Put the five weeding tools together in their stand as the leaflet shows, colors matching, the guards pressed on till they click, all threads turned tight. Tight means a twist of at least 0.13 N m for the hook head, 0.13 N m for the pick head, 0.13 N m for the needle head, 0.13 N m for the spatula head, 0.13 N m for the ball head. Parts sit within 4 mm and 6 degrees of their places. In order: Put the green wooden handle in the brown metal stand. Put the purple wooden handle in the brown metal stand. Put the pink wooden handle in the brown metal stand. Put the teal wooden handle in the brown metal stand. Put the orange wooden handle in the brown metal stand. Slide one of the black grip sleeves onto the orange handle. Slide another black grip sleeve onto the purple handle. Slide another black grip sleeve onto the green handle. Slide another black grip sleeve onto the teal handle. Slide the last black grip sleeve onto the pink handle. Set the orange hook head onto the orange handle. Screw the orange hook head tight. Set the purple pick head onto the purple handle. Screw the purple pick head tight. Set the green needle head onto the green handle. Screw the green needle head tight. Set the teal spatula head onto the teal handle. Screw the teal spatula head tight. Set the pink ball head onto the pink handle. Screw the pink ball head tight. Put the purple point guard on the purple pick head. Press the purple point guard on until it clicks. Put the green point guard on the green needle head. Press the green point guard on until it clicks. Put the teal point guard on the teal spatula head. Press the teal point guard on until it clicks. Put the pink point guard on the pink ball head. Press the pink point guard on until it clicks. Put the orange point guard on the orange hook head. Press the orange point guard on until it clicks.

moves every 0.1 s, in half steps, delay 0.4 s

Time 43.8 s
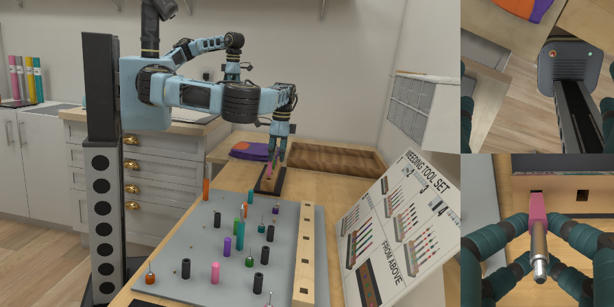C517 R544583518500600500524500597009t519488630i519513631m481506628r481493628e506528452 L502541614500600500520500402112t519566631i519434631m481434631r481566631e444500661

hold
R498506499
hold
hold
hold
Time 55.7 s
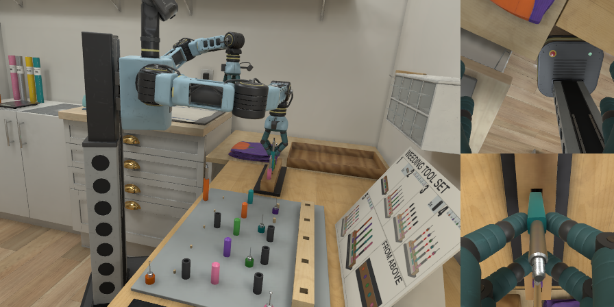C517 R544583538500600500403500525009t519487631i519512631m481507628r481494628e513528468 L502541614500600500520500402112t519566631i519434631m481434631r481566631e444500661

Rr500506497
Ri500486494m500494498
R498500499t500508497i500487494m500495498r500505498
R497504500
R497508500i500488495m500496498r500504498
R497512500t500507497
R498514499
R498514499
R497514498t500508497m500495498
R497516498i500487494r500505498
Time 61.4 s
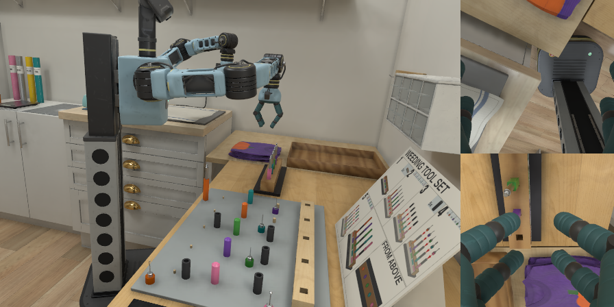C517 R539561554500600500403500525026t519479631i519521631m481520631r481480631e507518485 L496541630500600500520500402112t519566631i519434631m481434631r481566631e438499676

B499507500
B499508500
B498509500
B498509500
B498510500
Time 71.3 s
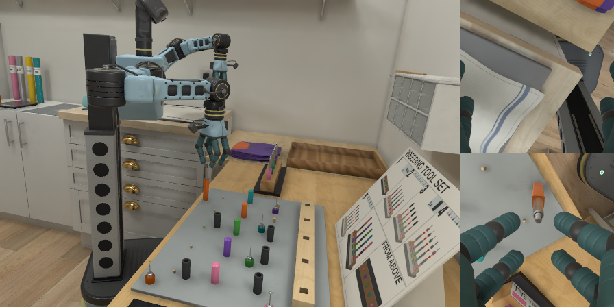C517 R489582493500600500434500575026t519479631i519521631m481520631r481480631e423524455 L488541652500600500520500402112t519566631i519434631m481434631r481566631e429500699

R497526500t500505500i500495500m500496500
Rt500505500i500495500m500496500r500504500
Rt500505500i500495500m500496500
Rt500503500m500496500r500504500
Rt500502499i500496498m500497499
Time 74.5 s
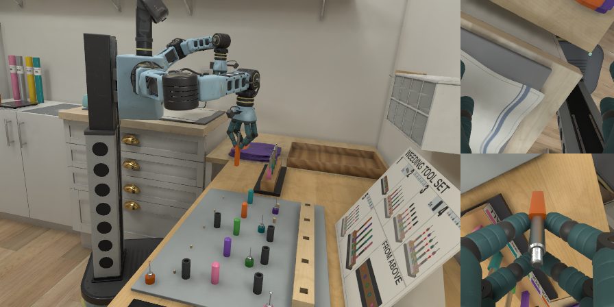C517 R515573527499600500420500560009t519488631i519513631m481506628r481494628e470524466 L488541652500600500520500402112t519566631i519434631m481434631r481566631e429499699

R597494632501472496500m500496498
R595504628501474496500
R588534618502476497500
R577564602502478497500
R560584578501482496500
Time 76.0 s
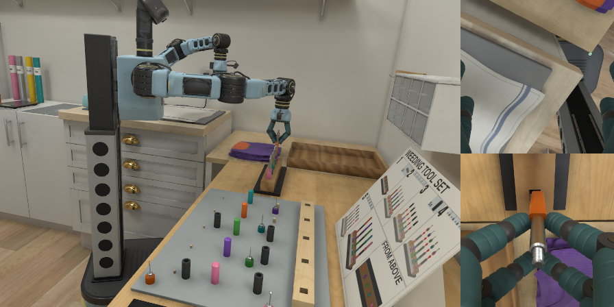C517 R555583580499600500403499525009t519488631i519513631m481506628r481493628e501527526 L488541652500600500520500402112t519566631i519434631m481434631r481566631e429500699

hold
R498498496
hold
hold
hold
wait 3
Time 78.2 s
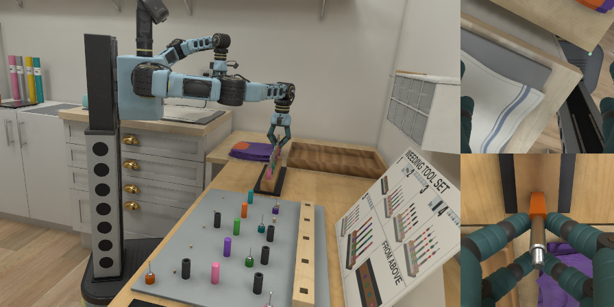C517 R555587580500600500403500525009t519488631i519513631m481506628r481493628e500529526 L488541652500600500520500402112t519566631i519434631m481434631r481566631e429500699

R498518496
R498530496
R497534498
R497534498
R498526499t500505498i500490496m500497499r500503499
R498516499t500502500i500497499m500499500r500501500
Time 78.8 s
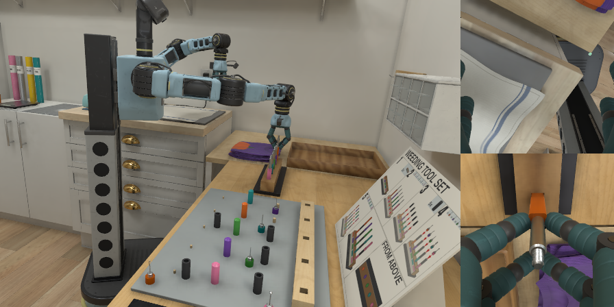C517 R555589580500600500403500525009t519488631i519513631m481506628r481493628e500530526 L488541652500600500520500402112t519566631i519434631m481434631r481566631e429500699

R498508499t500499500i500501500m500501500r500499500
Rt500497500i500503500m500503500r500497500
Rt500495500i500505500m500505500r500495500
Rt500492500i500507500m500510502r500491502
Rt500494500i500505500m500510502r500490502
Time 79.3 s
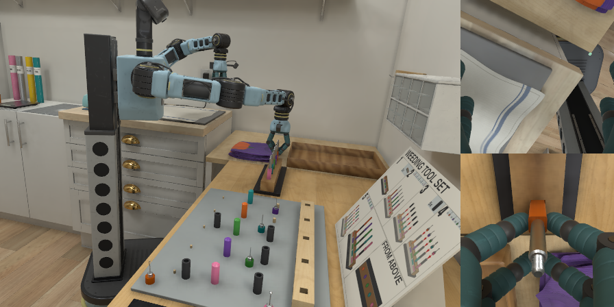C517 R555594580500600500403500525010t519488631i519513631m481506628r481493628e500532527 L488541652500600500520500402112t519566631i519434631m481434631r481566631e429500699

Rt500497500m500508502r500492502
Rm500505501r500495501
Rm500503501r500497501
R497484498t500498500i500502500m500504500r500496500
R497454498
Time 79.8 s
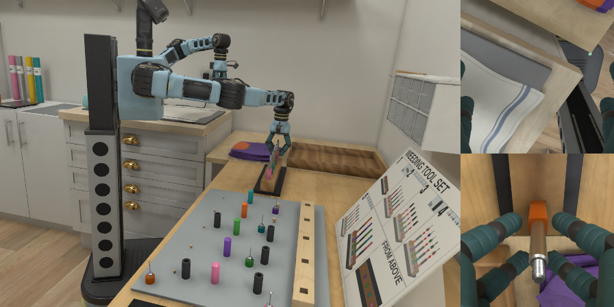C517 R555595580500600500403500525025t519480631i519520631m481515630r481485630e500532527 L488541652500600500520500402112t519566631i519434631m481434631r481566631e429500699

R494420488m500503500
R485392469500504500500
R474388440500508500500e498448427
R457406405500512500500
R445432374499514502500
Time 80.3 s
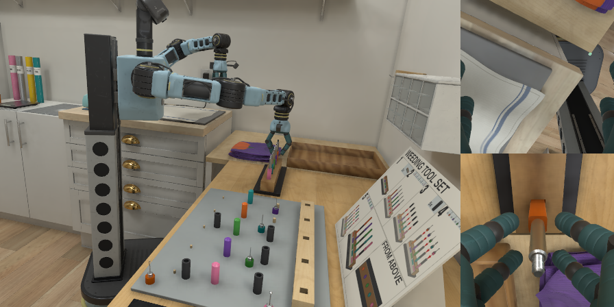C517 R555593580500600500403500525029t519478631i519522631m481522631r481478631e500532526 L488541652500600500520500402112t519566631i519434631m481434631r481566631e429500699

R435454354500516503500
R432468348500518503500
R431476346500520503500
R431484346498520503500e424494369
R429490345498520503500
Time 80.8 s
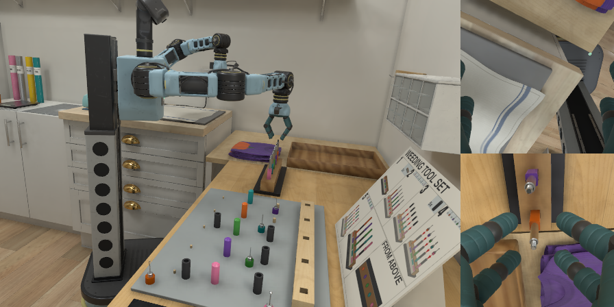C517 R551574568501600500404501530030t519477631i519523631m481523631r481477631e499523510 L488541653500600500520500402112t519566631i519434631m481434631r481566631e429500699

R429496345499520504500
R429504345499520504500
R429516345499518504500
R431528346499518502500
R431538349499518502500
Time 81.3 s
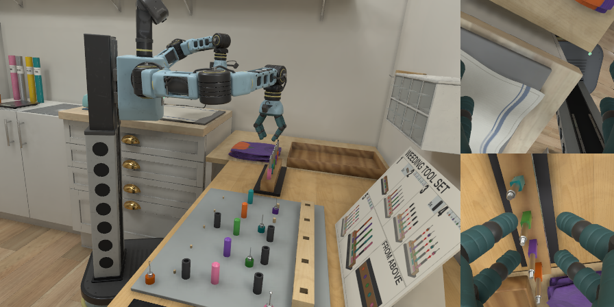C517 R538570539502600500409501541030t519477631i519523631m481523631r481477631e486522482 L488541652500600500520500402112t519566631i519434631m481434631r481566631e429500699

R432544352499518502500
R432548352499518502500
R433550353499518502500
R434552356499518502500
R434554356499518502500e397500482
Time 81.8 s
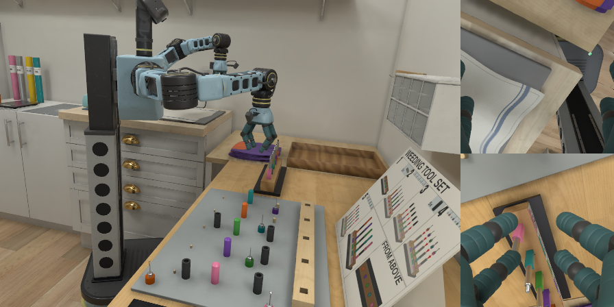C517 R525573509501600501415501552030t519477631i519523631m481523631r481477631e464525462 L488541652500600500520500402112t519566631i519434631m481434631r481566631e429500699

R434556359499518502500e405500491
R436558360497518500500e415502495
R439556370497518500500
R448550388497514500500
R457538412497512500500
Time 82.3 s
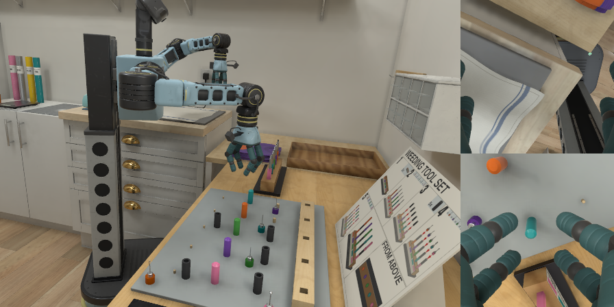C517 R513583481500600501422500562030t519477631i519523631m481523631r481477631e440525455 L488541652500600500520500402112t519566631i519434631m481434631r481566631e429500699

R472524443
R482514467
hold
hold
R498498499
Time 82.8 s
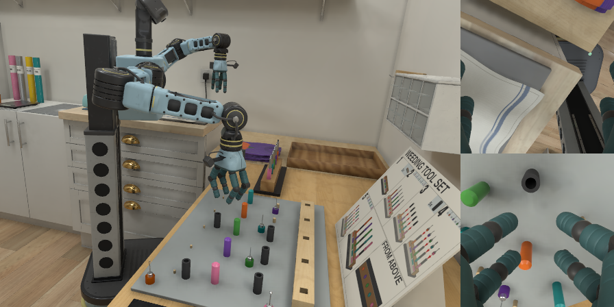C517 R502594456500600501429499570030t519477631i519523631m481523631r481477631e427525455 L488541652500600500520500402112t519566631i519434631m481434631r481566631e429500699

hold
hold
hold
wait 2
R499498504
hold
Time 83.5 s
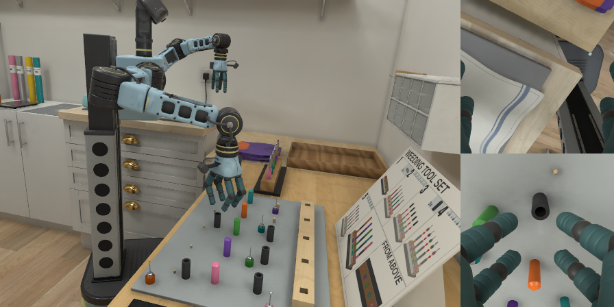C517 R500595452500600500430500572030t519477631i519523631m481523631r481477631e425525455 L488541652500600500520500402112t519566631i519434631m481434631r481566631e429500699

hold
R498498503
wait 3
R498516503
R496532505
R496544505
R496544505t500505500i500495500m500495500r500505500
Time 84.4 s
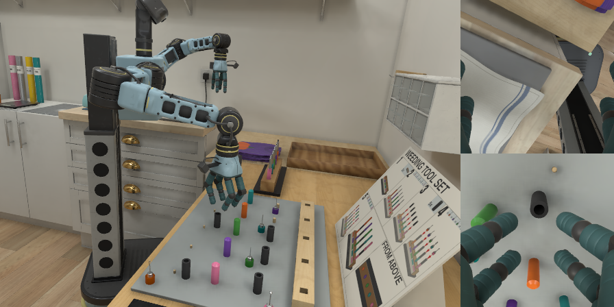C517 R500595452500600500430500572030t519477631i519523631m481523631r481477631e425525455 L488541652500600500520500402112t519566631i519434631m481434631r481566631e429500699

R496534502501500498500m500491500r500509500
R496524502t500505500i500495500m500496500r500504500
R497512500t500505500i500495500m500496500r500504500
Rt500501500i500499500m500499500r500501500
Rt500503499i500494498m500494498r500506498
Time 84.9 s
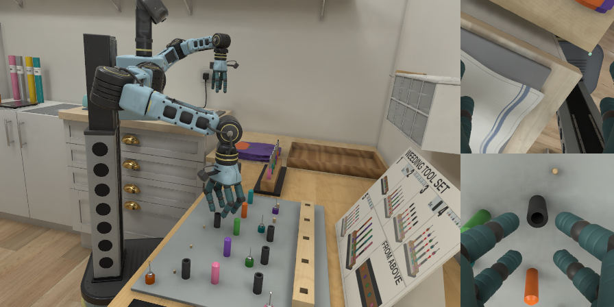C517 R500602453500600500430500572025t519480631i519521631m481521631r481479631e426525455 L488541652500600500520500402112t519566631i519434631m481434631r481566631e429500699

Rt500507497i500488495m500488496r500512496
R499496502t500511496i500483493m500484494r500516494
R499490502i500485494
R499478502
R499466502
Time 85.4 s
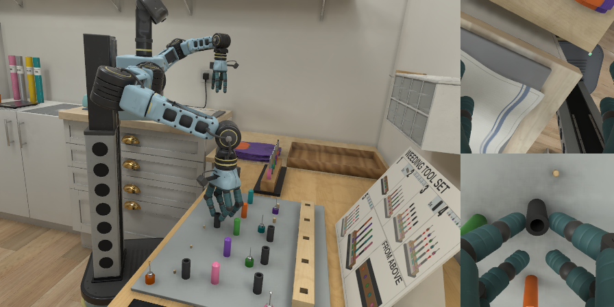C517 R500604453500600500430500572015t519484631i519516631m481514630r481487630e427525455 L488541652500600500520500402112t519566631i519434631m481434631r481566631e429500699

R499458502
R497456500e490502500
R497468500e490506500
hold
hold
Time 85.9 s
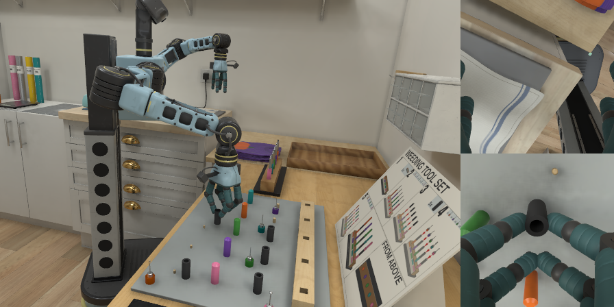C517 R500601453500600500430500572012t519486630i519514630m481506628r481494627e426524455 L488541652500600500520500402112t519566631i519434631m481434631r481566631e429500699

hold
hold
R512484528
R526468560
R543450598
R554440623
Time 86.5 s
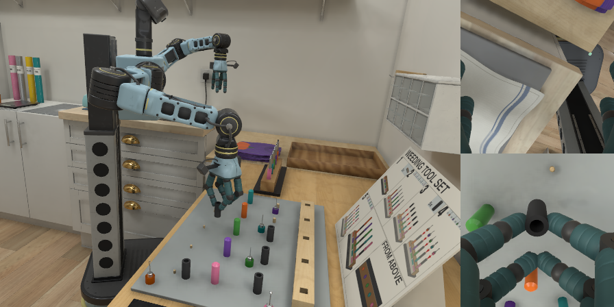C517 R500597453500600500430500572012t519486630i519514630m481506628r481494627e425525455 L488541652500600500520500402112t519566631i519434631m481434631r481566631e429500699

R561434640
R566434648
R566434651
R566436654
R566440654
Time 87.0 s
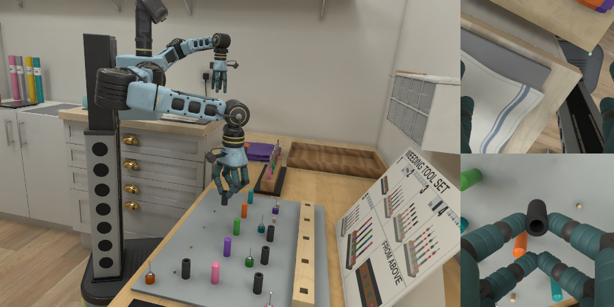C517 R505591465500600500430500572012t519486630i519514630m481506628r481494627e430525455 L488541652500600500520500402112t519566631i519434631m481434631r481566631e429500699

R568442655
R568446655e636488561 Le500500500
R569450658
R569458658
R570466659
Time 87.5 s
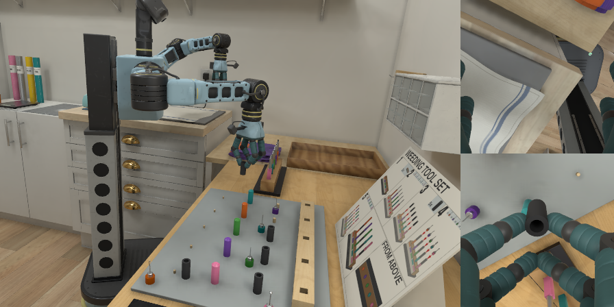C517 R519578494500600500430500572012t519486630i519514630m481506628r481494627e451525457 L488541652500600500520500402112t519566631i519434631m481434631r481566631e429500699

R571476662
R571484662501502498500
R572492663
R572496663e580488652
R571500662
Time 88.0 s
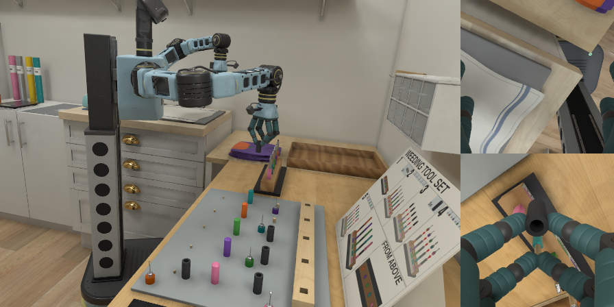C517 R533569524499600500430500572012t519486630i519514630m481506628r481494627e478523472 L488541652500600500520500402112t519566631i519434631m481434631r481566631e429500699

R570500656
R561500638
R550500615
R534500579i500487496r500506498
R520500547
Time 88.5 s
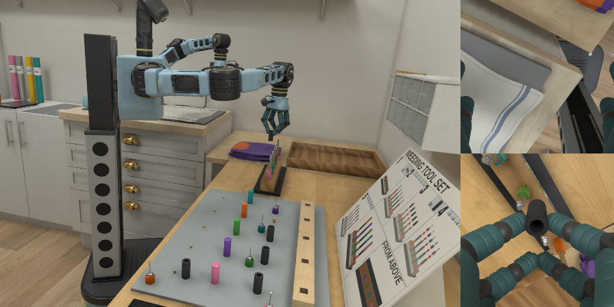C517 R547567556498600500431499572012t519486630i519514630m481506628r481494627e496521500 L488541652500600500520500402112t519566631i519434631m481434631r481566631e429500699

R510500520
Rt500508497i500486494m500494498
Rt500507498i500487495m500495499r500504498
Ri500488495m500496498
R500500497t500506498i500489496m500497499r500503499
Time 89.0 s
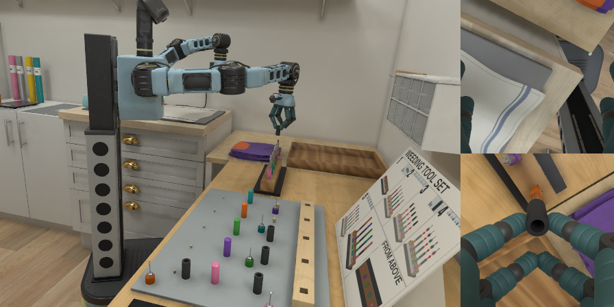C517 R556567578499600500431499572012t519486630i519514631m481506628r481494628e500520527 L488541653500600500520500402112t519566631i519434631m481434631r481566631e429500699

Ri500491496m500498499r500502499
Rt500505498m500499499r500501499
Rt500504499i500492498r500500499
Rm500499500
Rt500505498i500491497m500498499r500502499
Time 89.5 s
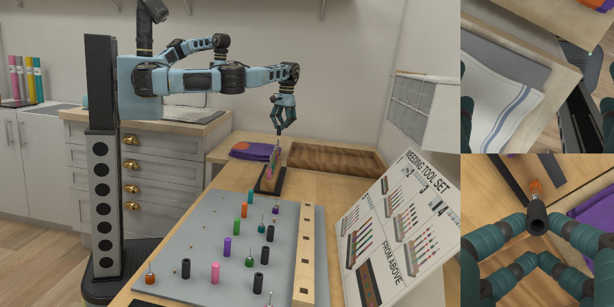C517 R557567579500600500431500572012t519486630i519514631m481507628r481494628e500520528 L488541652500600500520500402112t519566631i519434631m481434631r481566631e429500699

hold
Rt500507498i500490496m500497499r500503500
hold
hold
hold
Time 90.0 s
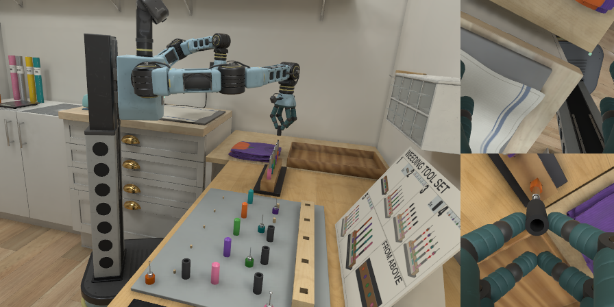C517 R557567579500600500431500572013t519486631i519514631m481507628r481493628e500520528 L488541652500600500520500402112t519566631i519434631m481434631r481566631e429500699

Rt500505498i500492497m500499500r500501500
Rt500504499i500494498m500501501r500499501
R496500495t500503499i500495498m500502501r500498501
Ri500496498r500498500
Rt500502500i500496499m500503501r500497501
Ri500497499
Rt500502499i500496499
Ri500497499
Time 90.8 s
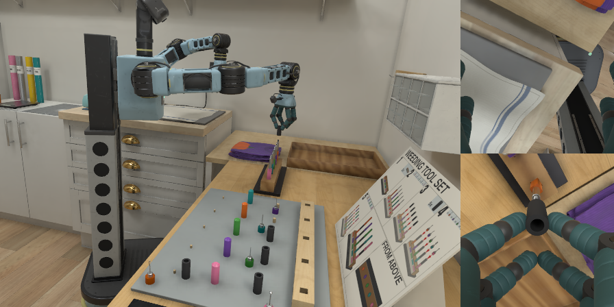C517 R557567579500600500431500572013t519485631i519515631m481508629r481492630e500520528 L488541652500600500520500402112t519566631i519434631m481434631r481566631e429500699

Rm500501500r500499500
hold
R497504498t500503499i501494498m500498499r500502499
R500516497t500504498i501492497m500496498r500504498
R500526497t500505498i501491497m500495498r500505498
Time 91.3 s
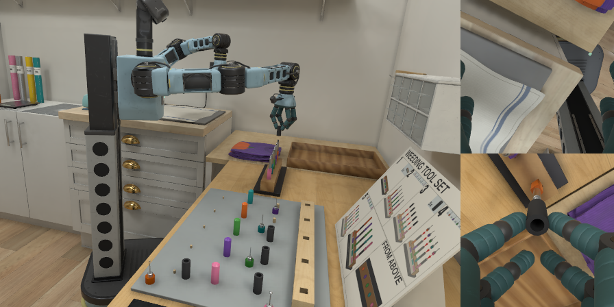C517 R557567579500600500431500572014t519485631i519515631m481510630r481490630e500520527 L488541652500600500520500402112t519566631i519434631m481434631r481566631e429500699

R500530497
R498528499t500506498i501490496m500496498r500504498
R497524498i501490496
R497522498i501490496m500497499r500503499
R497522498
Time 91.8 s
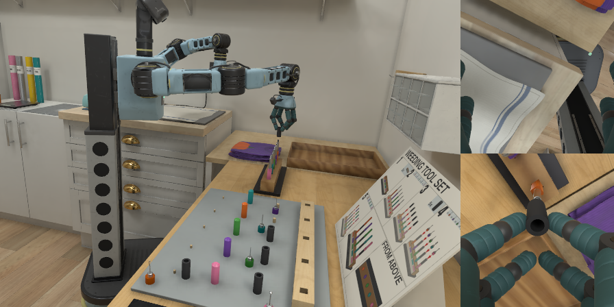C517 R557569579500600500431500572013t519486630i519515631m481508629r481492629e500521527 L488541652500600500520500402112t519566631i519434631m481434631r481566631e429500699

R498518499
hold
hold
R497500498
hold
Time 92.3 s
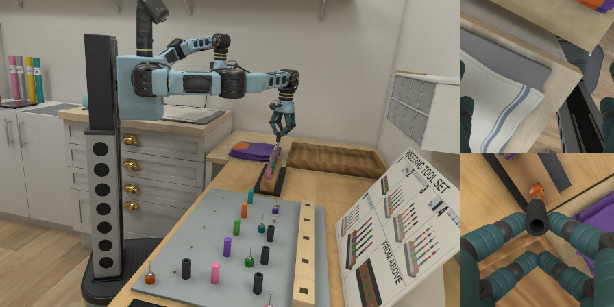C517 R557574579500600500431500572012t519486630i519514631m481507628r481493629e500523527 L488541652500600500520500402112t519566631i519434631m481434631r481566631e429500699

hold
Ri501491497m500498499r500502499
R498506499
R498520499
R498532499
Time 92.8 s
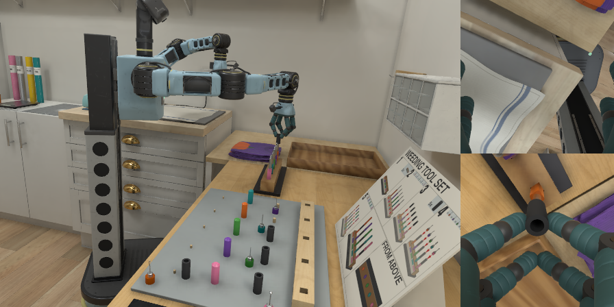C517 R557576579500600500431500572012t519486630i519514631m481507628r481493629e501524527 L488541652500600500520500402112t519566631i519434631m481434631r481566631e429500699

R498540499
R498538499t500505499i501491497e499512504
R497530498i501491497
R497520498t500503500i501495499m500499500r500501500
Rt500500499i500501500m500500501r500501500
R497502498t500498499i500502500m500502500r500498500
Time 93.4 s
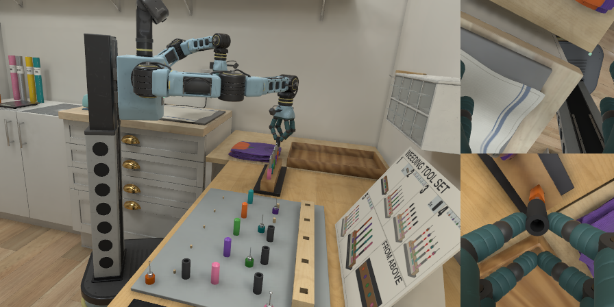C517 R558580579500600500431500572012t519486630i519514631m481507628r481493629e501526527 L488541652500600500520500402112t519566631i519434631m481434631r481566631e429500699

Rt500496500i500504500m500504500r500496500
Rt500492500i500508500m500511501r500488501
R498498499i500506500m500512502r500488502
Rt500496500m500510501r500490501
Rm500506501r500494501
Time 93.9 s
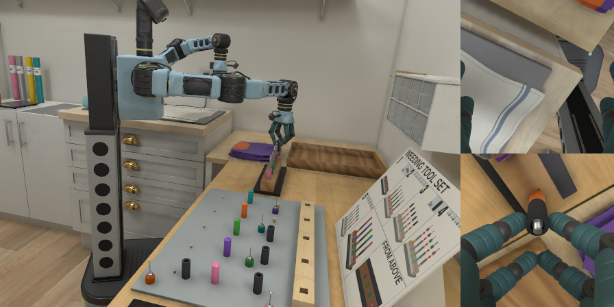C517 R558584579500600500431500572015t519484630i519516631m481508629r481493629e501527527 L488541652500600500520500402112t519566631i519434631m481434631r481566631e429500699

Rm500504501r500496501
hold
hold
R497474498m500501500
R497446498
